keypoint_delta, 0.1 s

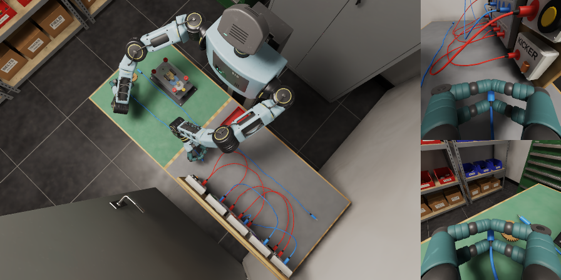R -489 1301 533, -19 47 86, 98 0 22, 0, tips 19 -5 108, 19 5 108, -19 9 109, -19 -9 109. L -44 1301 92, 52 47 -71, -81 0 -59, 0, tips 19 4 107, 19 -4 107, -19 -9 109, -19 9 109. Base. Camera 2213, 0 99 15, 100 0 0

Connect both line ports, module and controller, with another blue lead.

R538453485468500486466500492t500507495i500490491m500487490r500514489 L521454490491499495492499493t500485485i500521474m500525470r500475470 B500500500
